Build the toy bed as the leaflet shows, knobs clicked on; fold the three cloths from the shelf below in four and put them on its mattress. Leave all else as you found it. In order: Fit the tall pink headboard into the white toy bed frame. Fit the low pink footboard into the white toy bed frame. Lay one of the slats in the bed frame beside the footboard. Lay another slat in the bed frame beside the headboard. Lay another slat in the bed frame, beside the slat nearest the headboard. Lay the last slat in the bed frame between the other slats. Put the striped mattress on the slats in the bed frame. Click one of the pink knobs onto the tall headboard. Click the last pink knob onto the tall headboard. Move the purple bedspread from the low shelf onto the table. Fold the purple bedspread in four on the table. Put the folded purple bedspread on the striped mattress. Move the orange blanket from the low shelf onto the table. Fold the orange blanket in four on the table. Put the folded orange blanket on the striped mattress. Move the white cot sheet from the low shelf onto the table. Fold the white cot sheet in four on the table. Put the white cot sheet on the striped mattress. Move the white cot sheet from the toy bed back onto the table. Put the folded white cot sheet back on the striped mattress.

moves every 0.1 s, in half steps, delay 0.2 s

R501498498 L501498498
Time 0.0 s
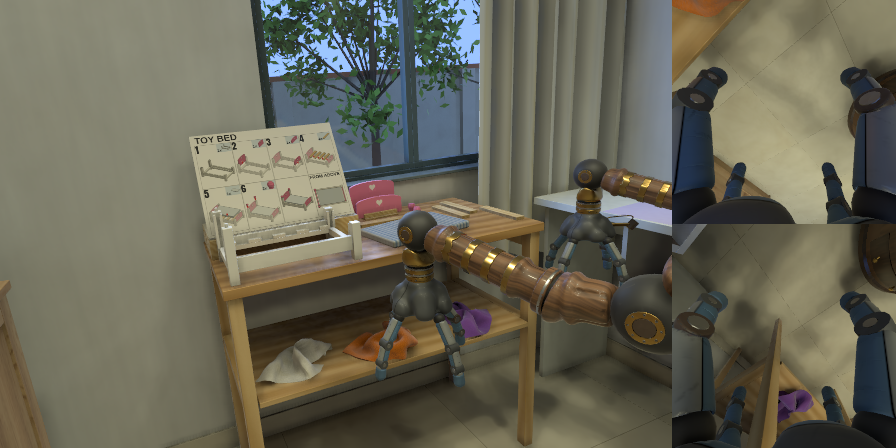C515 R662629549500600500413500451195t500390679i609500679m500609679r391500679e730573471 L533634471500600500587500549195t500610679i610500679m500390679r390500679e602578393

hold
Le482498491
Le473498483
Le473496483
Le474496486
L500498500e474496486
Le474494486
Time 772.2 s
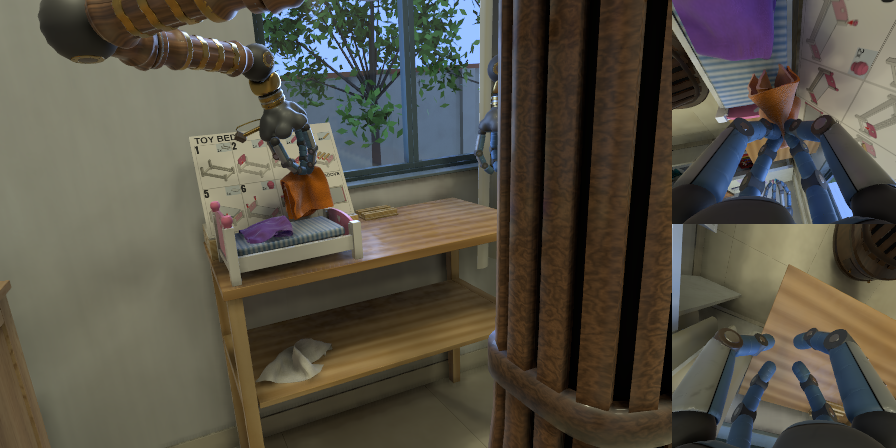C515 R617556589500600500400500501044t500468679i532500679m500532679r469500679e696454527 L472538546526592529412510547008t500513678i511493674m499485680r491503679e405462434

L500508496511500502500e498506489
Li482507488e499502497
L499500497
hold
hold
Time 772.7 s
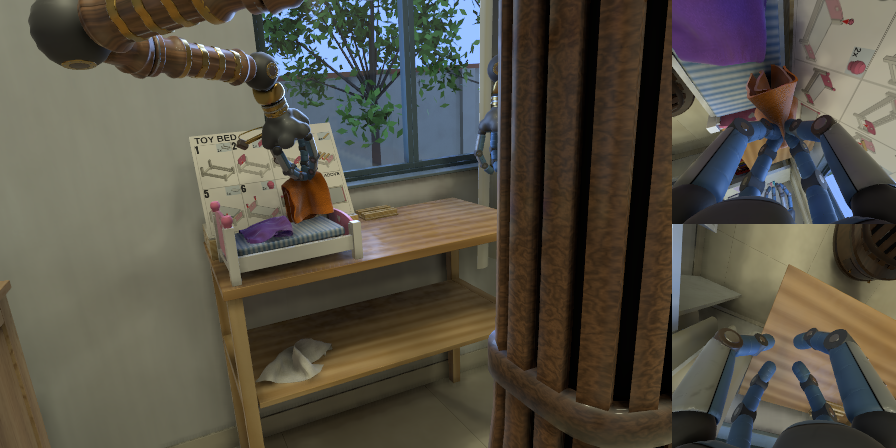C515 R617556589500600500400500501044t500468679i532500679m500532679r469500679e696454527 L472541546523589539412501548008t500513678i510493674m499485680r491503679e403465430

hold
hold
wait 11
L497498501502500501500
L495498504503500502500
L493498507506500502500
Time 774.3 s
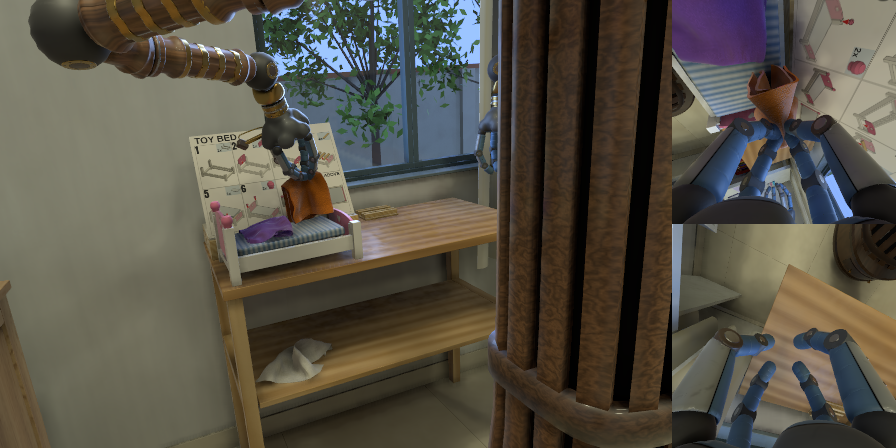C515 R617556589500600500400500501044t500468679i532500679m500532679r469500679e696454527 L472541546523589539412502548008t500513678i510493674m499485680r491503679e403465430

L492498509506500502500
L490498512508500503500
L488496516510500504500
L485496516511500505500
L486498515511500505500
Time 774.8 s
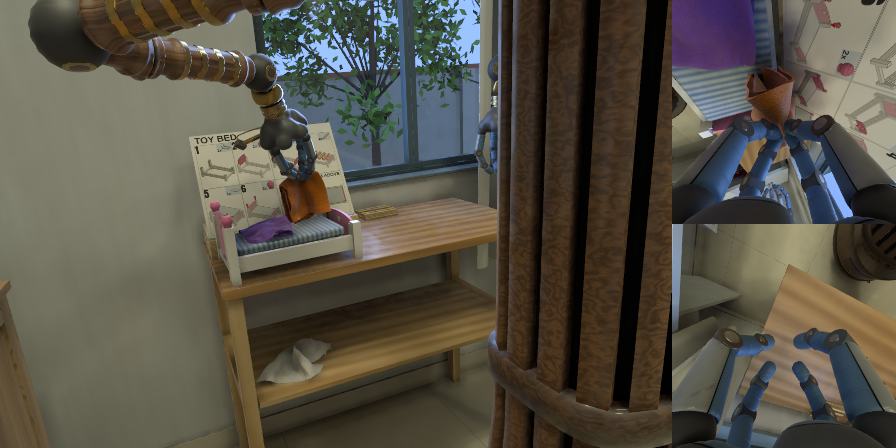C515 R617556589500600500400500501044t500468679i532500679m500532679r469500679e696454527 L470541549521588542412498548008t500513678i510493674m499485680r491503680e403466429

L491504511511500502500
L494510506511500502500
L497516498511500505500
L502520494510498504500
L503522488508498503500
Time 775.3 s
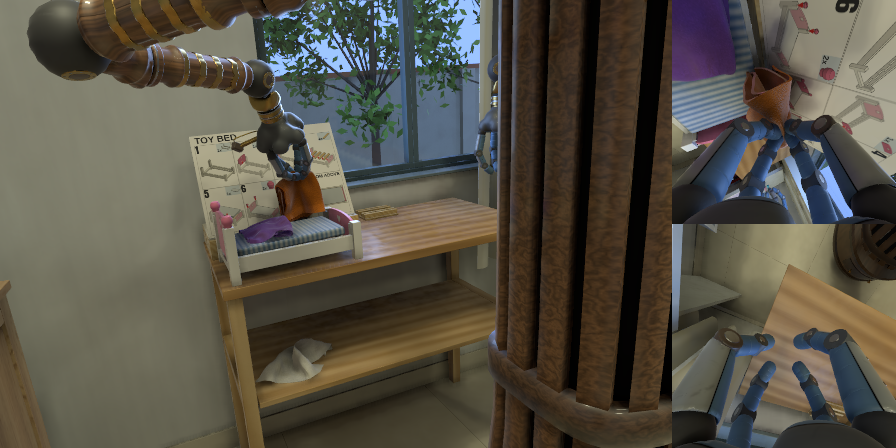C515 R617556589500600500400500501044t500468679i532500679m500532679r469500679e696454527 L467542553519585550413491548008t500513678i510493674m499485680r491503680e403469427

L506520483
L508518479
L508516477
L509516475
L511516476
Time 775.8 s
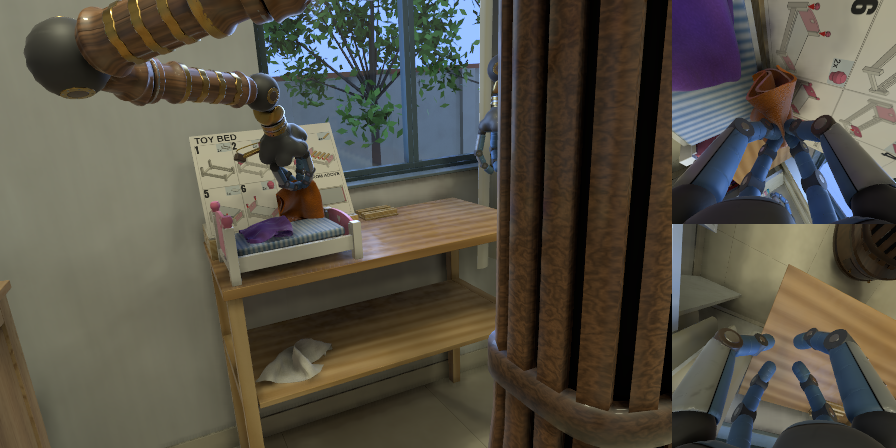C515 R617556589500600500400500501044t500468679i532500679m500532679r469500679e696454527 L468547551516582556413486546008t500513678i510493674m499485680r491503680e403476423

L511518476
L508518477
L508516477
L509516475
L511516476
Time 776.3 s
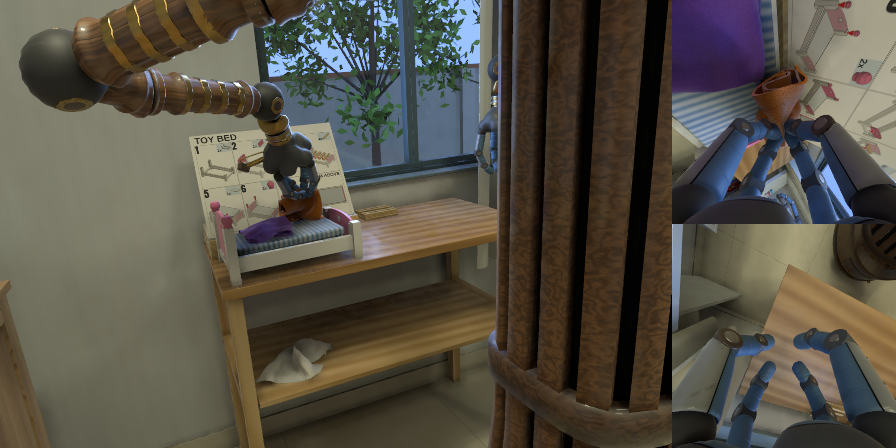C515 R617556589500600500400500501044t500468679i532500679m500532679r469500679e696454527 L471553544516582556413486546008t500513678i510493674m499485680r491503680e403480418

L508516477
L509516475
L510514473
L512512474
L510510473
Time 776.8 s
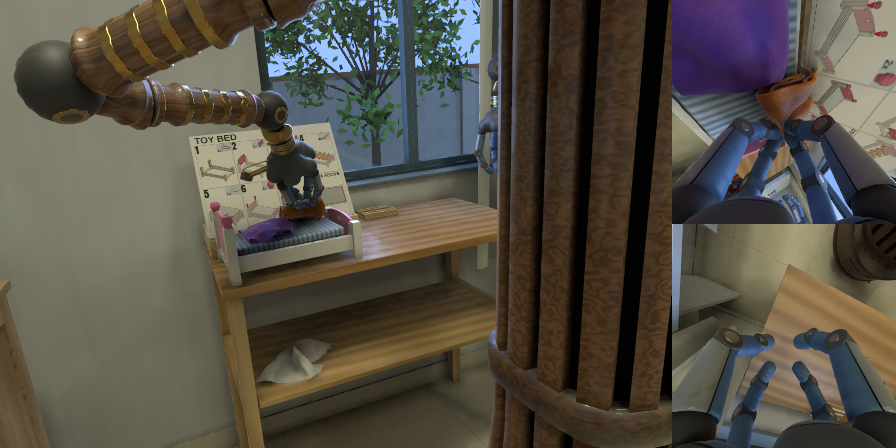C515 R617556589500600500400500501044t500468679i532500679m500532679r469500679e696454527 L473558538516582556412486546008t500513678i510493674m499485680r491503680e404484414

L510510473
L512512474
L513512473
L510510473
L510510473
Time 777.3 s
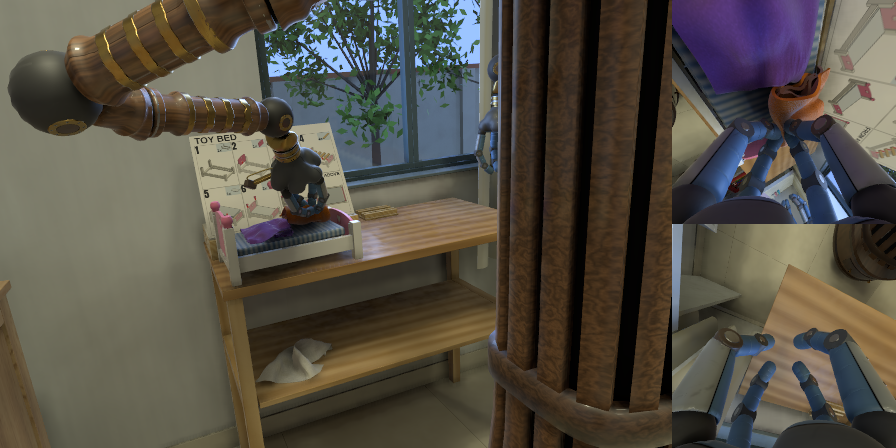C515 R617556589500600500400500501044t500468679i532500679m500532679r469500679e696454527 L476561531516582556413486546008t500513678i510493674m499485680r491503680e404488409

L512510474
L509508475
L507508478
L507506485
L505504489
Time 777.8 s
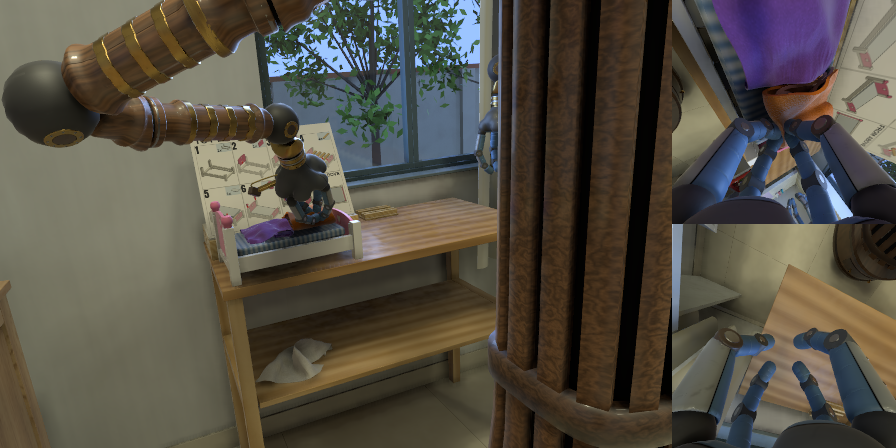C515 R617556589500600500400500501044t500468679i532500679m500532679r469500679e696454527 L479564525516581556413486546008t500513678i510493674m499485680r491503680e405491404

hold
hold
hold
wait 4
L502500494
L502500489
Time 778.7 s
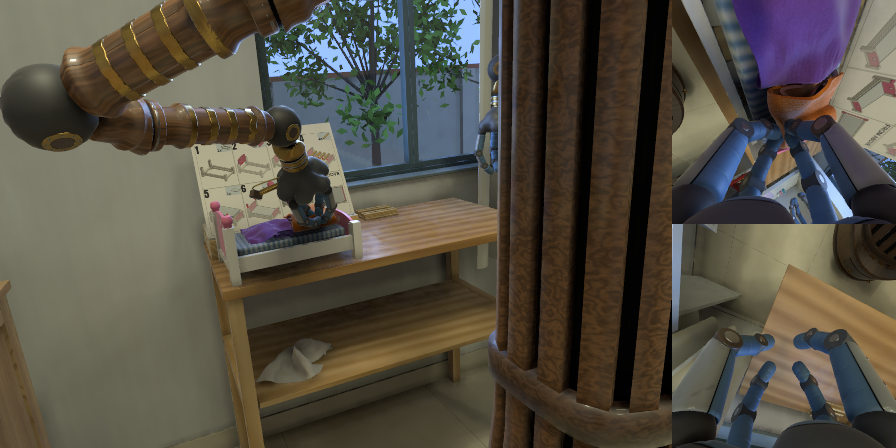C515 R617556589500600500400500501044t500468679i532500679m500532679r469500679e696454527 L480565523516582556413486546008t500513678i510493674m499485680r491503680e405492402

L502498489
L504498490
L503500492
hold
hold
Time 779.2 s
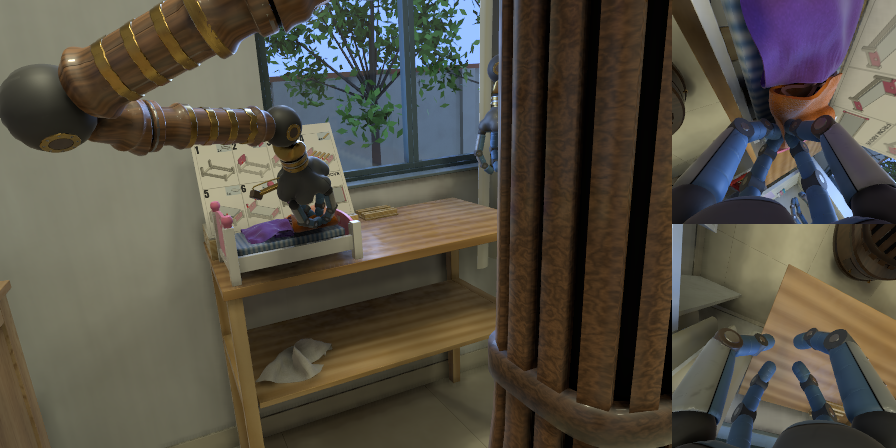C515 R617556589500600500400500501044t500468679i532500679m500532679r469500679e696454527 L480565521516582556413486546008t500513678i510493674m499485680r491503680e405493401

hold
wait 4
L500498496498500499500
L502498494t500488492i489507492m501524484r522497484
L502498494497500498500t500504498i505507500m501503494r500497494
L502496494t500515500i519504504m501485498r480496499
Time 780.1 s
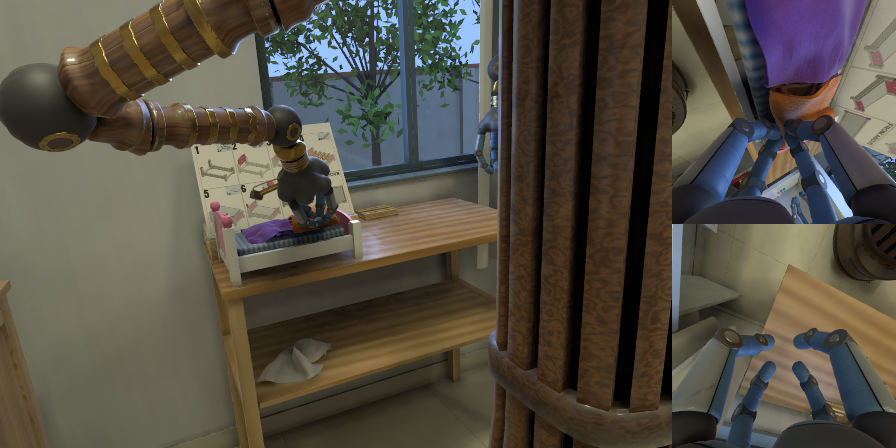C515 R617556589500600500400500501044t500468679i532500679m500532679r469500679e696454527 L481565521516582555412486546008t500513678i510493674m499485680r491503680e405492401

L502496494496500500500i523504506m501481500r477496501
L502496494496500500500t500515502i520504505m500481501r475496502
L502496494497500498500t500508501i508503502m500491501r489499501
L502496494497500498500t500504501m500498501r497500501
L502498494496500500500i499500500
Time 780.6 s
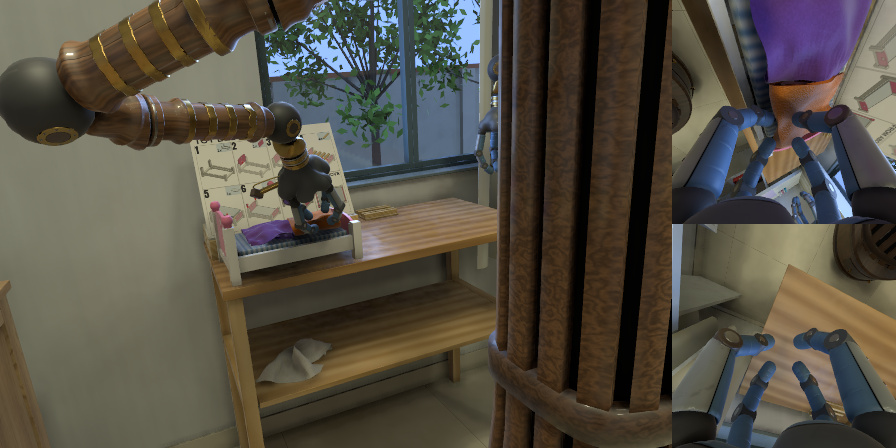C515 R617556589500600500400500501044t500468679i532500679m500532679r469500679e696454527 L481565519517584552412489547045t500531678i533499679m500467678r467499678e405490402

L502498494r502501500
L502496494497500498500m500501500
L502496494497500498500
L502498494497500498500
L502498494497500498500
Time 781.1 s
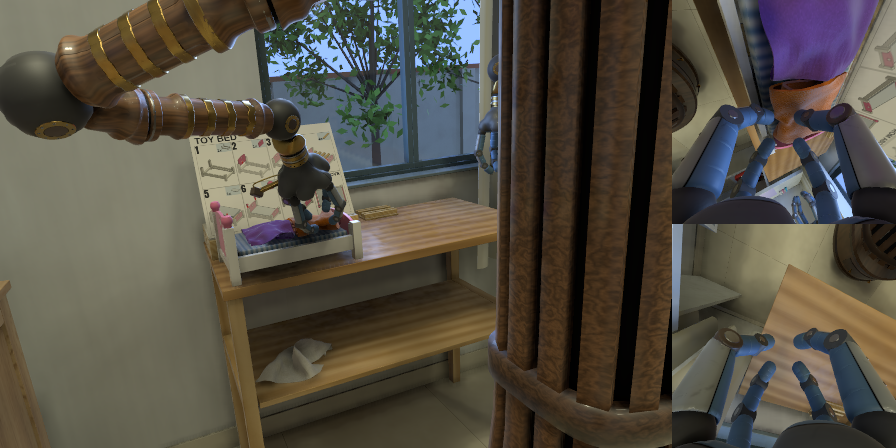C515 R617556589500600500400500501044t500468679i532500679m500532679r469500679e696454527 L482564518519585549412492547047t500533679i533500679m500467679r467500679e404488403

hold
hold
hold
L503492492497502501500
L504484486496502500500
L505476482494500498500
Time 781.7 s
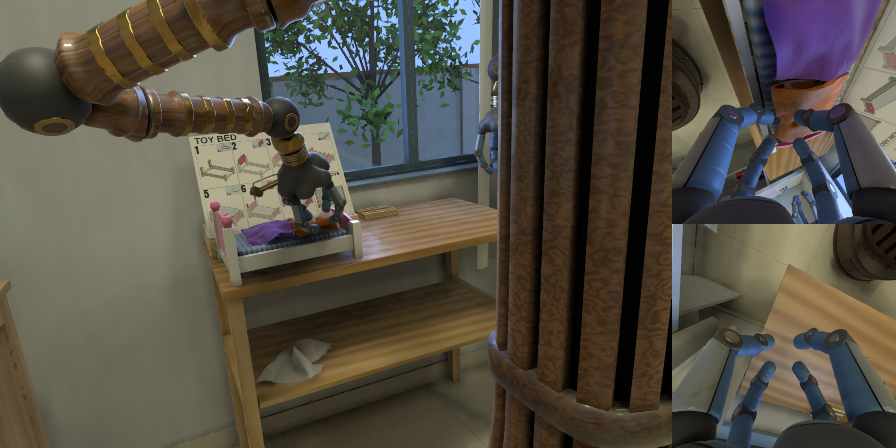C515 R617556589500600500400500501044t500468679i532500679m500532679r469500679e696454527 L482564517519586548412494547047t500533679i533500679m500467679r467500679e404487404

L506472480492498497500
L506470480492494495500
L506472480490490494500
L502476485490486494500
L502480489490484494500
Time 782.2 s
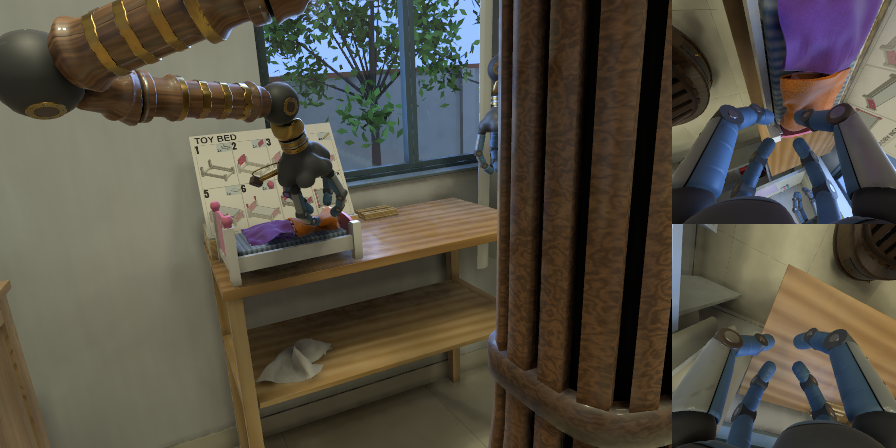C515 R617556589500600500400500501044t500468679i532500679m500532679r469500679e696454527 L483558513520588543411498546047t500533679i533500679m500467679r467500679e402481404

L501482491493482493500
L501482491493482493500
L500482488492482495500
L501482491492482495500
L501482491490482494500
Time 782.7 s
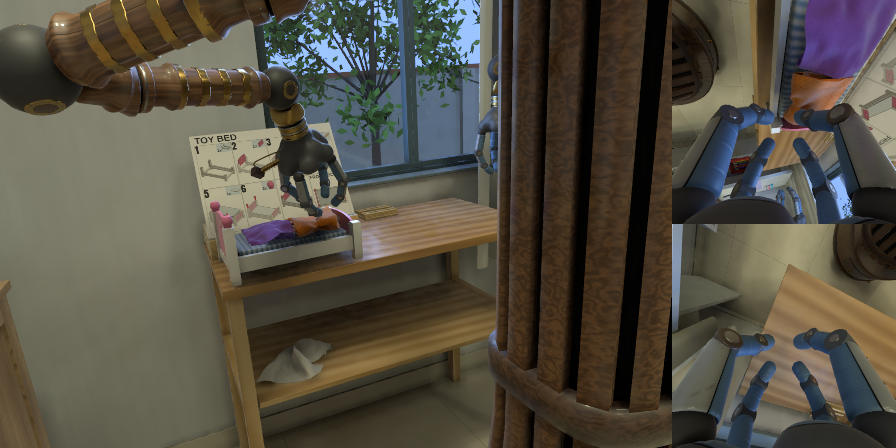C515 R617556589500600500400500501044t500468679i532500679m500532679r469500679e696454528 L484553510520590538405508531047t500533679i533500679m500467679r467500679e402480404

L501482491491484492500
L501482491493484493500
L500482488492482495500
L502482489492482495500
L501484491492482495500
